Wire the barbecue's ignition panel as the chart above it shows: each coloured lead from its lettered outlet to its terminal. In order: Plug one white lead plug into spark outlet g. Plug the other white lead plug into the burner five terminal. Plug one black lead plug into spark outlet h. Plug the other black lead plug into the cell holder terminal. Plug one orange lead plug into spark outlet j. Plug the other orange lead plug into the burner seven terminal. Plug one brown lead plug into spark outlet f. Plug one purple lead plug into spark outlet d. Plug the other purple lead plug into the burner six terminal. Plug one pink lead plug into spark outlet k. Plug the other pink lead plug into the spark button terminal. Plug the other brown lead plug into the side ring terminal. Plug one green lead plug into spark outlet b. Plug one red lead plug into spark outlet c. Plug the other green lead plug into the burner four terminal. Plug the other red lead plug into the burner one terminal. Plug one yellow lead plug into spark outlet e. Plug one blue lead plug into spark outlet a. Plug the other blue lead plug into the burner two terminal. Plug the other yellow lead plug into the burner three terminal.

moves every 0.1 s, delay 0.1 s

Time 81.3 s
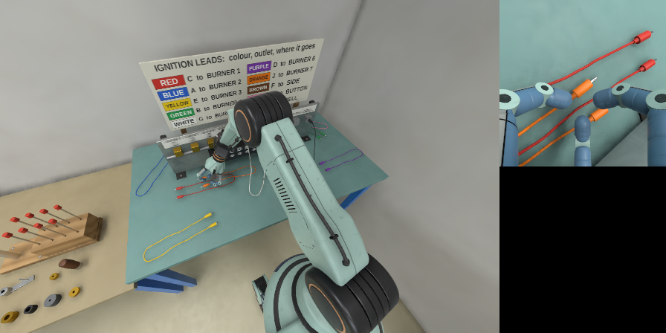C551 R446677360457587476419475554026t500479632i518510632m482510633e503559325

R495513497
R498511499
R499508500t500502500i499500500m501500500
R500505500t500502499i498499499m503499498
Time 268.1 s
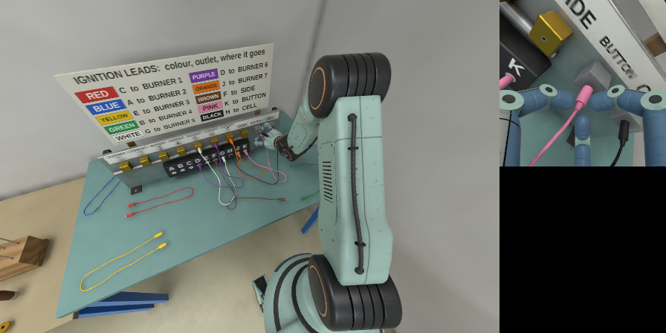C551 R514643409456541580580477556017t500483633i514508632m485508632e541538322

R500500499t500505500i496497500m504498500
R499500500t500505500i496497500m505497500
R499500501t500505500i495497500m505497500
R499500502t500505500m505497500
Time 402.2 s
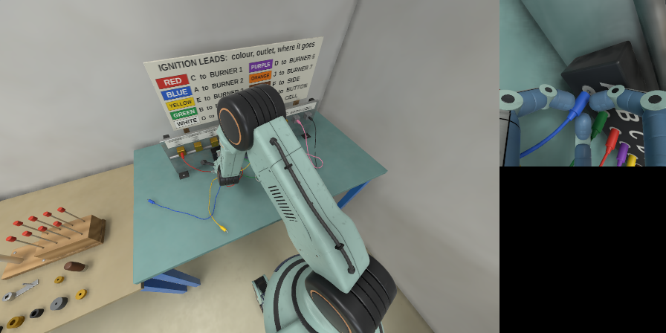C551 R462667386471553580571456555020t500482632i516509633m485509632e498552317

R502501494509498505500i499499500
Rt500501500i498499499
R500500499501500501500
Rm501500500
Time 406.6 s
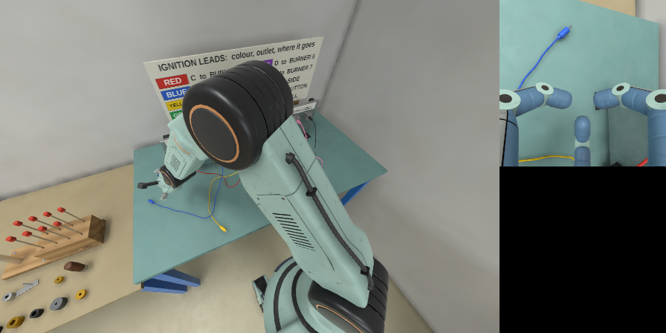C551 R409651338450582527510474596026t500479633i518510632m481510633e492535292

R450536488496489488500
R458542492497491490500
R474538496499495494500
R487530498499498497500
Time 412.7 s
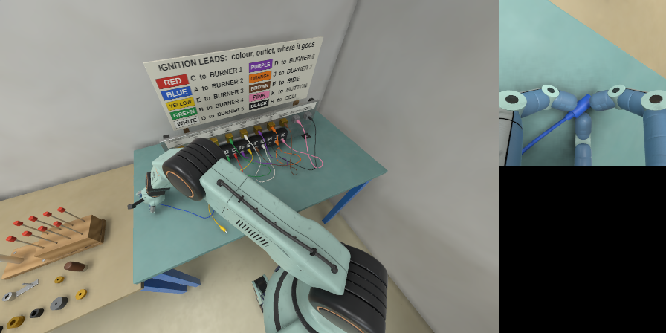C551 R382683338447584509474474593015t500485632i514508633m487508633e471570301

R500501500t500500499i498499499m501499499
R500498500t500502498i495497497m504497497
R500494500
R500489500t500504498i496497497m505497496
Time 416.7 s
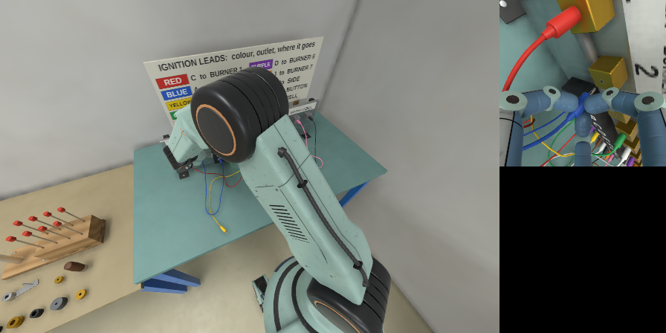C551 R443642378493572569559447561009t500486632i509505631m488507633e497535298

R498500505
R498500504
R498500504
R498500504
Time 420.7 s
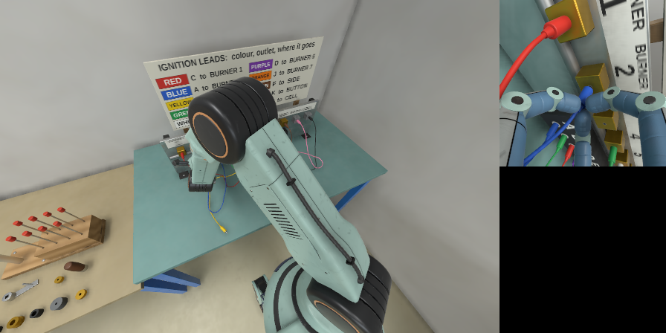C551 R442642379474541588562437548006t500489633i509505632m490506633e493540300

R499500503t500499500i496498500m500500499
R498500505i496498500m500500499
R498500507i496498500
R498499507t500503499i498498498m504498498
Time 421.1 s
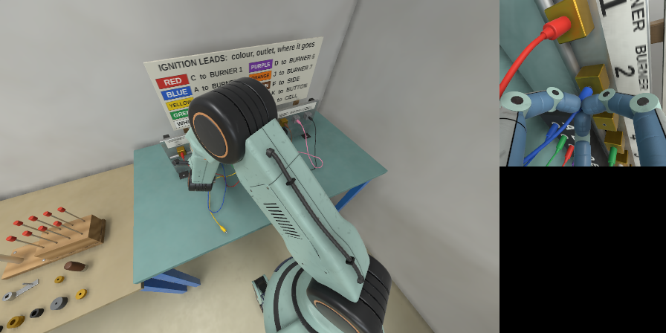C551 R442642379474541587562437548005t500488632i506504633m489506632e493540301

R497500508t500505498i497498497m506497497
R497500510
R496500510
R496499511
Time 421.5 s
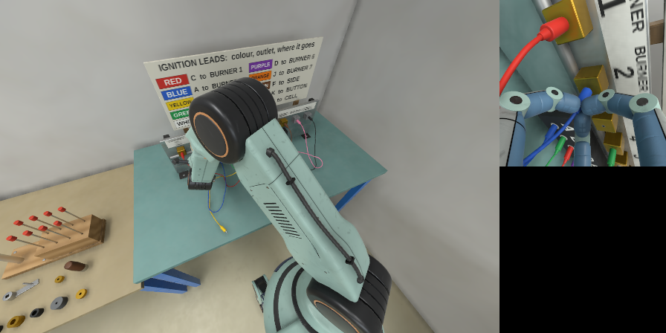C551 R441642381474541587562438548004t500489632i506504632m489506632e493540302

R497500510
R497500509
hold
hold
R499501505t500502500i499499499m503498499
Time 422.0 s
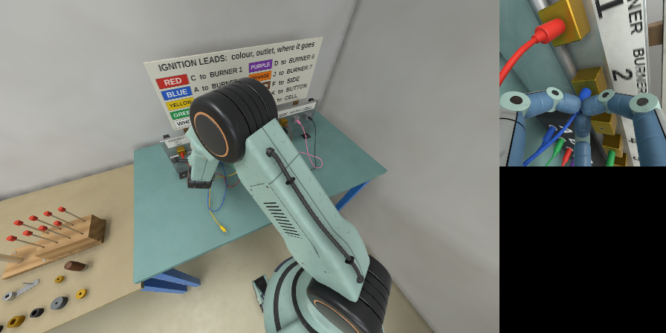C551 R441642381474541587562438548004t500489631i506504631m489506632e493540302

R500501501t500500501i500500501m501500500
R501501500t500498500i502501500m498501500
R501500499t500499500i501501500m499500500
R501498497t500497500i502502500m497501500
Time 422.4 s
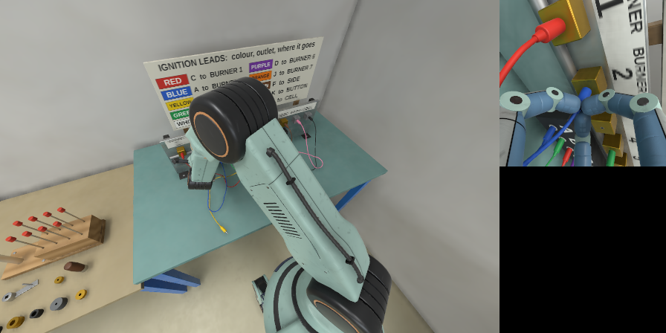C551 R442642380474541587562438548006t500488632i507504632m488507632e493540301

R502495494t500495500i507504500m496502500
R504490488t500492500i511506500m495504500
R506485481t500494501i510505501m496503501
R510478470499496497500m497502501
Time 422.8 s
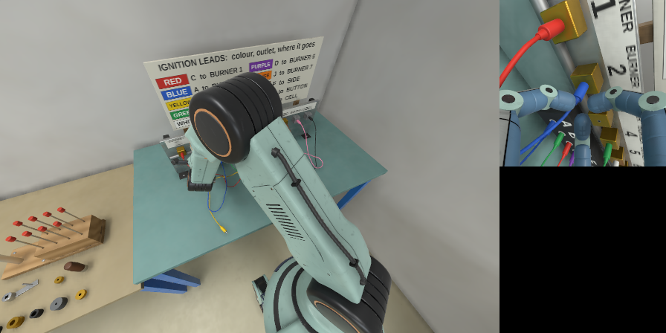C551 R443638375474541588562438548021t500480632i515509632m483509632e495536297

R514474462498491493500
R515478463496486488500t500499500
R512487469495483483500
R509494475496481481500
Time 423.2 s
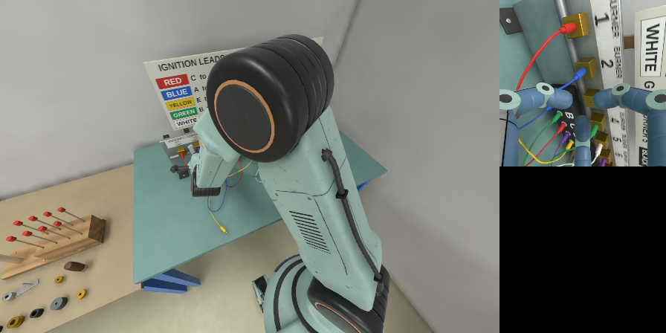C551 R449629360465550580540431561025t500479632i518511632m482510633e507522287

R507497478497480481500
R507498479497479481500
R507499480497478482500
R507501481498478483500
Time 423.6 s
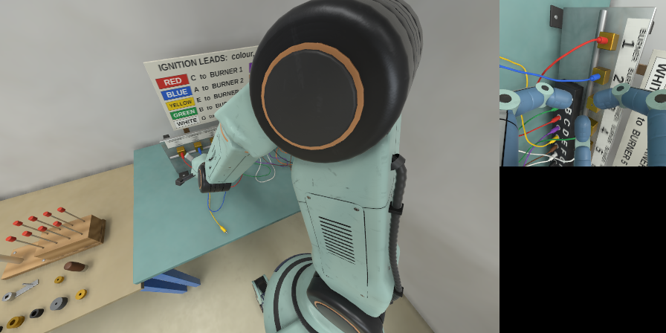C551 R452629350458563565500428570026t500479632i518511632m482510633e517516281

R506503482499478483500
R506504483499478483500
R505504484499478484500
R505504485499477485500
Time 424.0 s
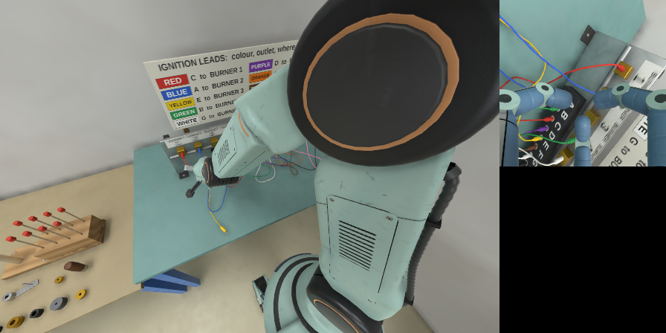C551 R454630342456575550460434563026t500479632i518511632m482510633e523513278

R505505486498477485500
R504506486498477486500
R503506486499476486500
R503507487499476487500
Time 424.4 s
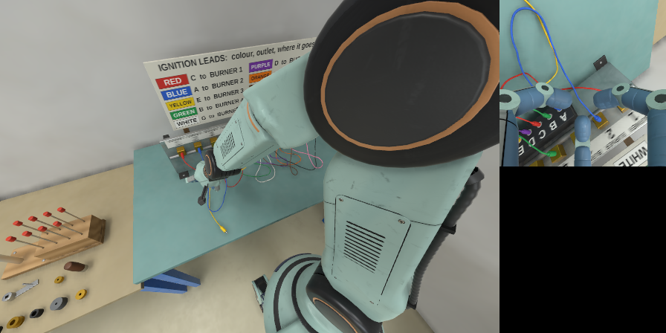C551 R456633335459585533427447544026t500479632i518511632m482510633e525513278

R503507488498476487500
R503508488498475488500
R503509488498475488500
R502509489497475489500
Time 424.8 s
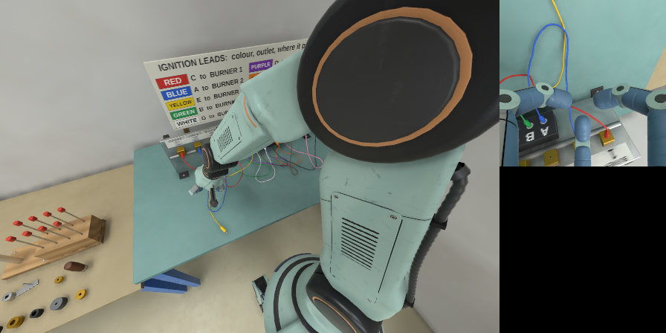C551 R458637329466592516408463514026t500479632i518511632m482510633e523514280

R502509489497475490500
R503510489496475490500
R502510490496475490500
R501511490495474490500
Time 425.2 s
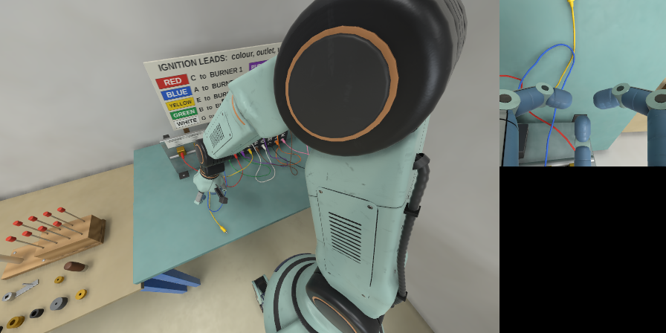C551 R459641324477597500405477479026t500479632i518511632m482510633e518516284

R501512491495474491500
R501512491494475491500
R502513491493475491500
R501514491493475492500
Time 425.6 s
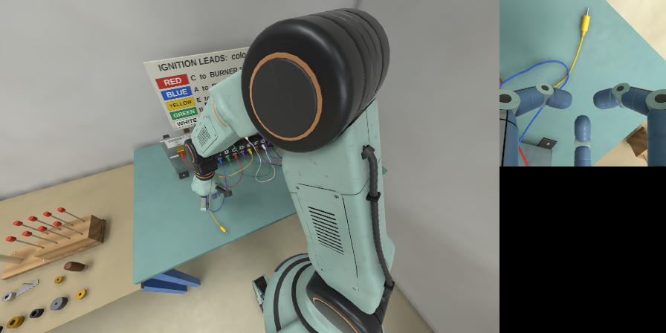C551 R460646319493599485417486445026t500479632i518511632m482510633e511522289

R501515492492475492500
R500515492492475492500
R500517492491475492500
R500518492490476492500
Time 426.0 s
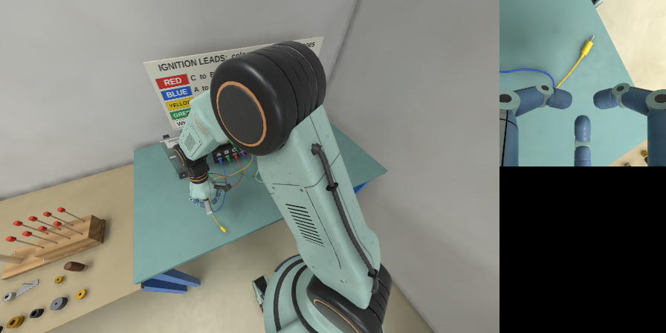C551 R461653315513596474442486420026t500479632i518511632m482510633e501530295

R500521493489477492500
R500526494489478492500
R499531495489480492500
R499533497492488494500
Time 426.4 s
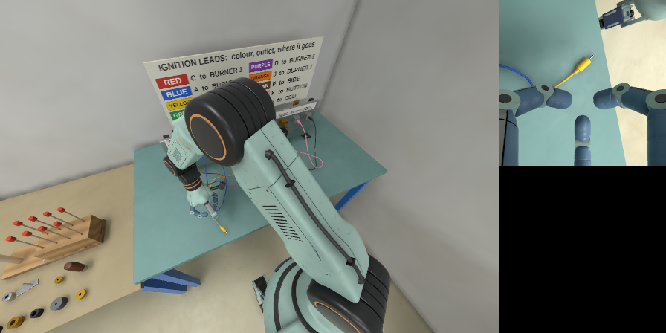C551 R461664312534588466469476408026t500479632i518511632m482510633e489544301

R499530499496496496500
R500518500
hold
R500500500
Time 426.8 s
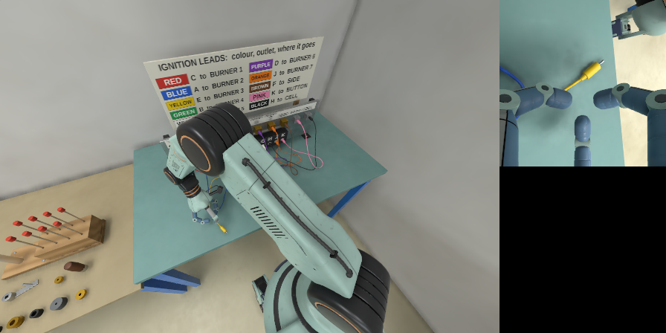C551 R462672312539585464471474408026t500479632i518511632m482510633e484551303

hold
R502501498500500500500
R512506491500497500500
R523511483500494500500
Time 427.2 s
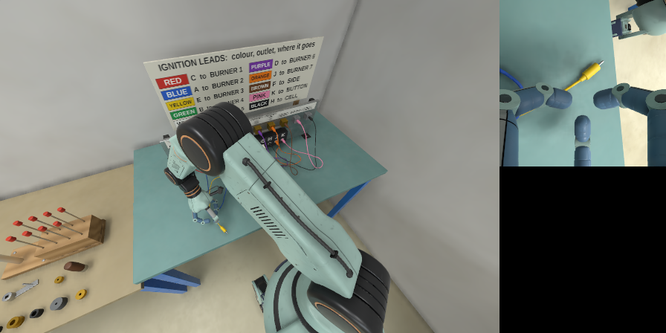C551 R464673310539585465473474407026t500479632i518511632m482510633e484551303

R522514483500493500500
R516514488500494500500
R509514493500496500500
R504512497
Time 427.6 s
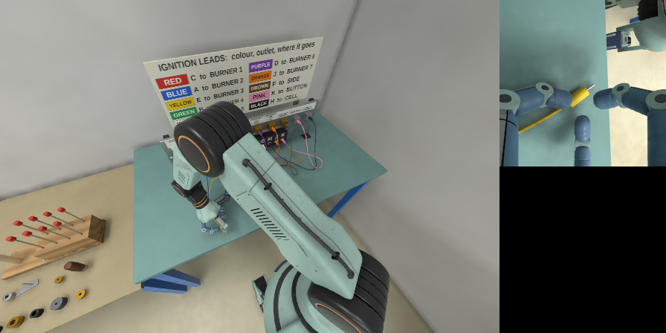C551 R471679305542585468481474405026t500479632i518511632m482510633e484551302

R502510499
R501507500t500501500m501500500
R500504500t500503499i497498498m504498498
R500503500t500505498i494496497m506496497
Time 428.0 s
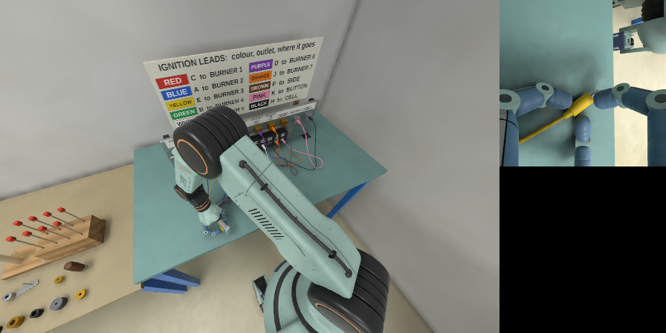C551 R472682305542585468481474405024t500480632i518510632m483510632e483552303

R500503500t500507496i491494494m509495494
R500503499t500507497i492495495m508495495
Ri494497497m506496497
Rt500505499
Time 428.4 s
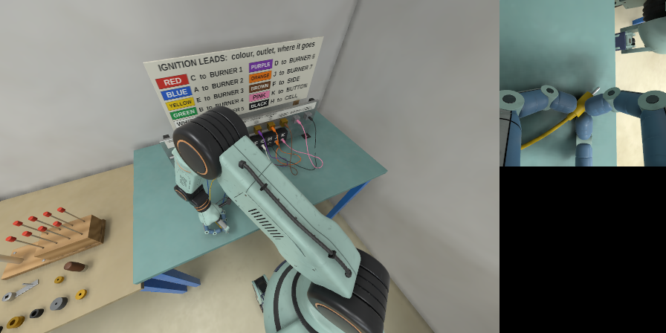C551 R472682305542585469481474405010t500484630i509505627m489508630e482553302

R500500499t500506498i498499501m505494497
R500496500t500507498i498499501m506493496
R500492500t500506498i500500502m504493496
R500489500t500504498i501501502m503494497
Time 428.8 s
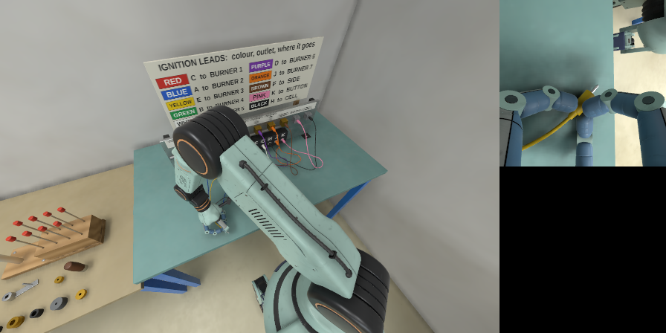C551 R472681305542585468481474405008t500486632i507504628m490508631e483551302

R500486500m503493496
R500484500t500504497
R500483500
R500484500499500499500
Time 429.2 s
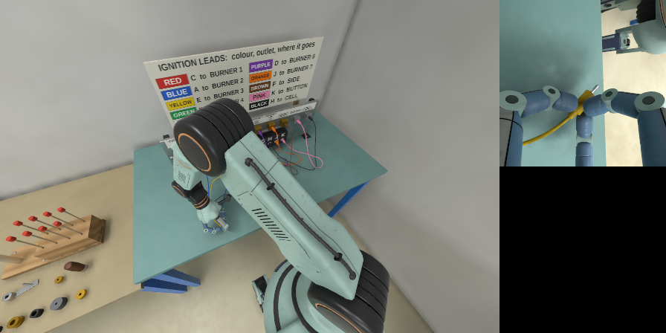C551 R472674305542585468481474405009t500485632i508505629m490508631e486547300

R500490500
hold
hold
hold
R510497505501506500500
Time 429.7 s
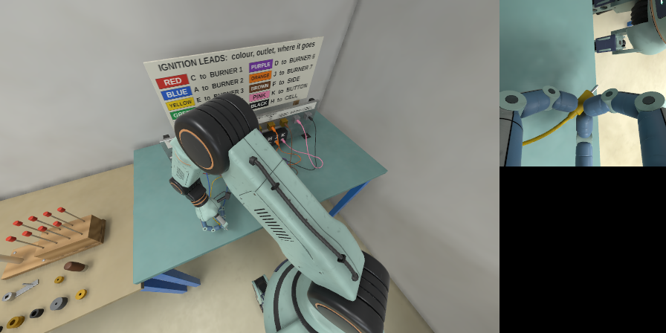C551 R472672305542585468481473406009t500485632i508505629m490508631e486546300

R520494512501512501500t500505497m503492496
R526492515502519502500
R525492516504524502500
R523492515504526502500
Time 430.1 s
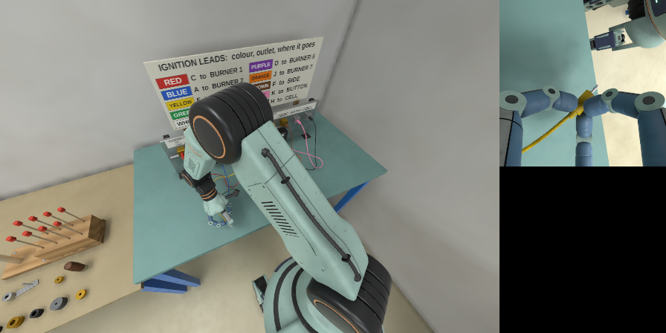C551 R480669309533586462461475411009t500485632i508505629m489508632e497540304

R522493514504526502500
R520493514505527502500
R517493513506527502500
R515493512506526502500i501501501m503492495
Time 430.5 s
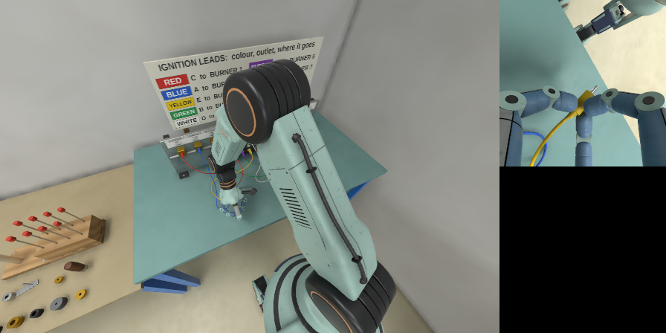C551 R488666315514590459430479432009t500485632i508505629m489508632e509533307

R515493511506526502500t500506496i500500501m504491494
R514493511506526502500t500505497i501501501m503492495
R512494511505526501500i499500500
R511494511505526501500i500500501
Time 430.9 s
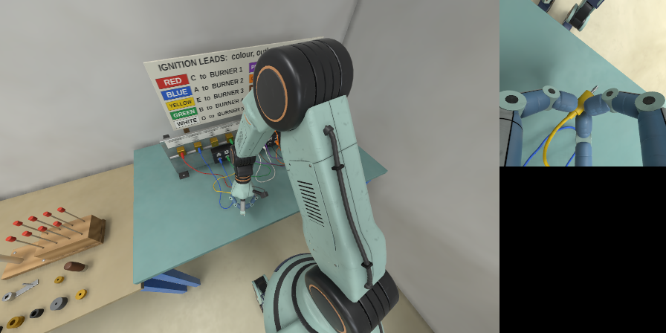C551 R494663321495594465409482463009t500485632i509506630m489508632e519528305

R510494511506526501500i500499500m504492495
R510493510506527501500i501500500
R509493510506527501500i500500499
R507494511506526500500t500506496i499499499m505492494
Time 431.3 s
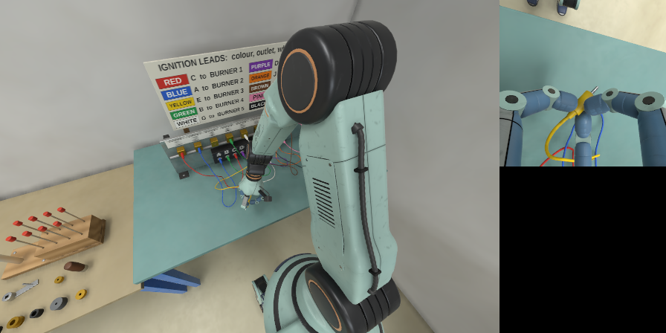C551 R498660326482596478402482500010t500485632i509505629m488507632e526523301

R506494511506526500500t500507495i497498498m506491493
R505493511506526501500m507491493
R505493511506527501500t500506496i499500500m506492494
R504493511506527501500i499500500m507491493
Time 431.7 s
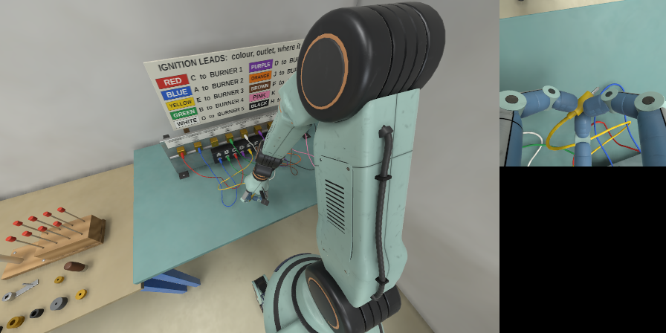C551 R500658331476597495409480537008t500485632i507504628m488507632e529519296

R502493511507526501500t500507495m507491492
R501494511507526501500
R500493512506526501500t500506496i501501502m506492493
R498493513506526502500t500505497i503502503m505493495
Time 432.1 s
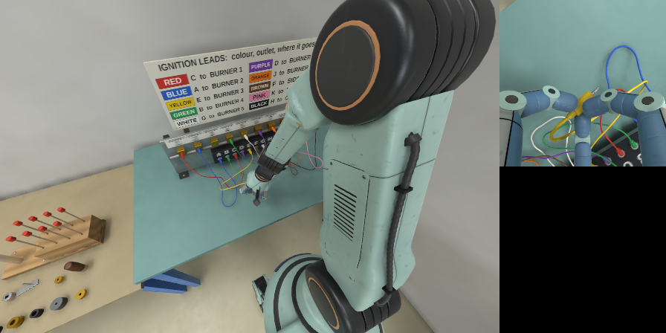C551 R501655336477596514431474568008t500485632i507505628m488507632e530516291

R497493512507525502500m505493494
R497494509505519502500
R498496506503512501500t500506496i500500501m506493494
R499497505502509500500t500505497i500500501
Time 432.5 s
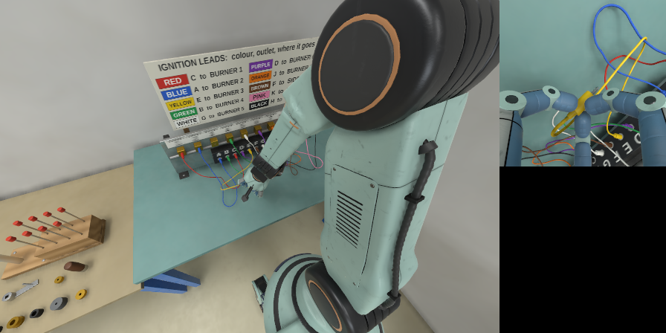C551 R500652341482594528456466584010t500485632i510506630m488507632e529515288

R498497505503509501500m505493494
R497497505503509501500
R496497506503510502500
R494495510505515503500
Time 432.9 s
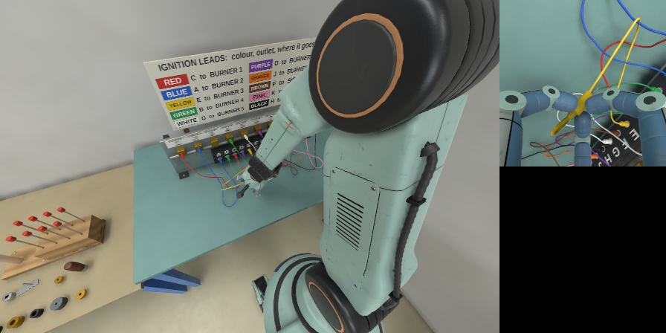C551 R500651344485593534469463588010t500485632i510506630m488507632e528515287

R491494514507522504500
R489493516507526504500
R487492516507526504500
R484492518508525505500t500506496i499500499m507493493
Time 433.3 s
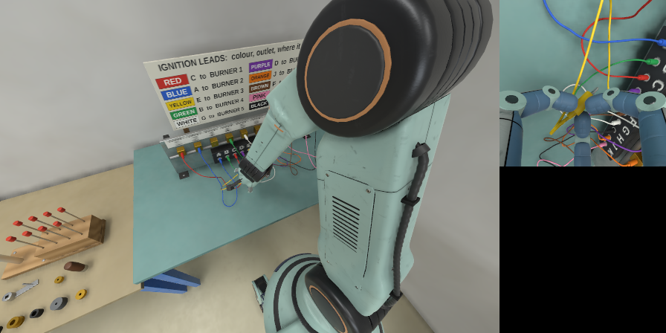C551 R496649350494589546500454589010t500485632i510506631m488507632e524516288

R481492520508525506500t500505496i499500500m506494494
R478493521508525507500
R475493523508524507500m507493493
R468493529508520508500m506494494
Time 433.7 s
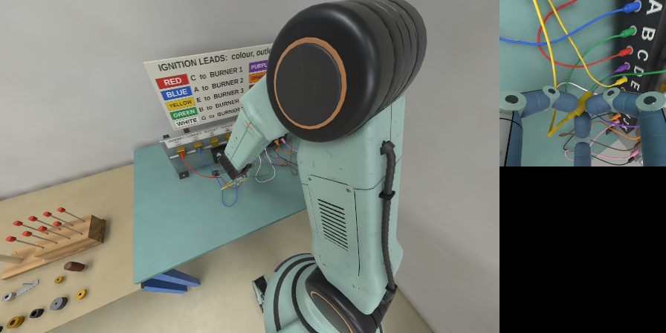C551 R488645359506583556537446576010t500485632i510506630m488507632e516520291

R461493534508515508500t500506496i498499499m507493493
R457495538507508507500i497498498m508493492
R457497540507502506500t500507496i496498498m509492492
R465499533506499505500t500507495
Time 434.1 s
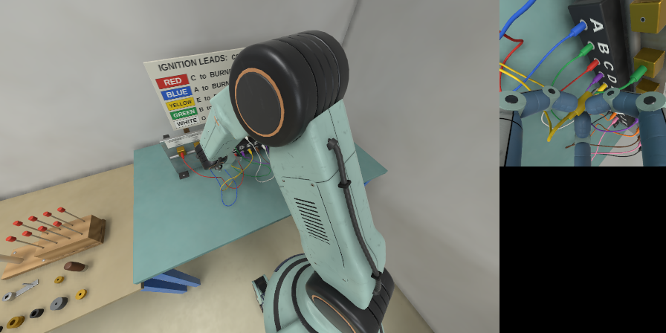C551 R471643375509577563556444561010t500485632i509506630m488507632e506529298

R475500524504498504500i497499499
R487499513
R496499505501499501500
Rt500506496i501500501m508493492
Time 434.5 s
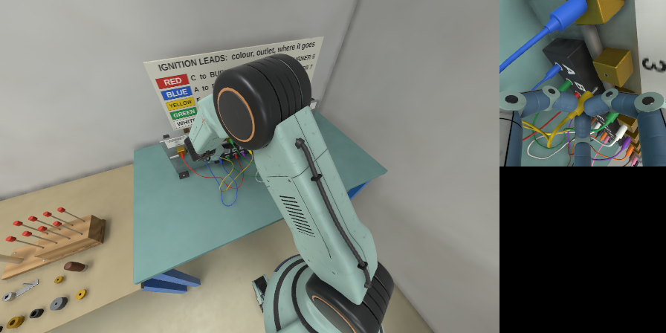C551 R462643384505575566558444559009t500485632i508505629m488507632e503533301

Rt500505497i502501503m506494494
R500500501501499501500
R499500504501495505500
R498500506500492509500i501501501
